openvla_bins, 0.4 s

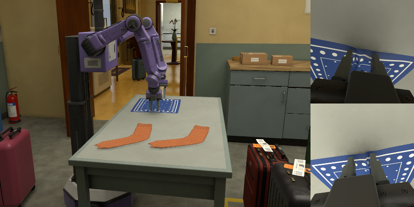R -4 30 1882, 3 88 48, -99 -3 12, 34. L 41 -54 2203, -2 100 1, 99 2 -12, 42. Base. Camera 682, 0 -97 -26

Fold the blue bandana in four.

123 130 131 95 127 132 81 129 132 126 161 129 124 120 128 128 128
